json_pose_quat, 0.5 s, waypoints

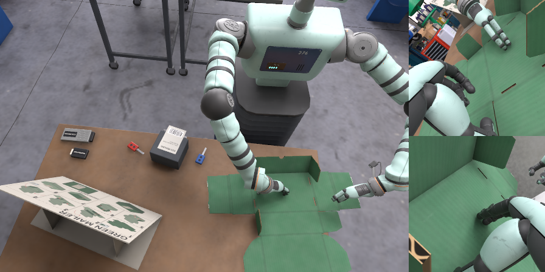R 479 -23 13, 1 2 -100, -8 100 2, 81, tips 13 -8 103, 17 89 104, 4 91 105. L 512 210 67, 6 -21 -98, -30 93 -21, 25, tips 13 -13 91, 13 -65 92, 5 -37 62. Base. Camera 849 -314 1023, -52 2 -86, -3 100 4
{"right": {"position": [0.479, -0.023, 0.013], "rotation": [0.004, -0.039, 0.999, 0.012], "gripper": 0.081, "thumb": [0.013, -0.008, 0.103], "index": [0.017, 0.089, 0.104], "middle": [0.004, 0.091, 0.105]}, "left": {"position": [0.512, 0.210, 0.067], "rotation": [0.012, -0.153, 0.982, -0.107], "gripper": 0.025, "thumb": [0.013, -0.013, 0.091], "index": [0.013, -0.065, 0.092], "middle": [0.005, -0.037, 0.062]}, "base": [0.000, 0.000, 0.000]}

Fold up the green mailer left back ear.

{"right": {"position": [0.478, -0.023, 0.004], "rotation": [-0.001, -0.039, 0.999, -0.002], "thumb": [0.013, -0.006, 0.103], "index": [0.017, 0.089, 0.105], "middle": [0.002, 0.088, 0.106]}, "left": {"position": [0.567, 0.218, 0.009], "rotation": [0.007, -0.160, 0.986, -0.051], "index": [0.014, -0.066, 0.092]}}
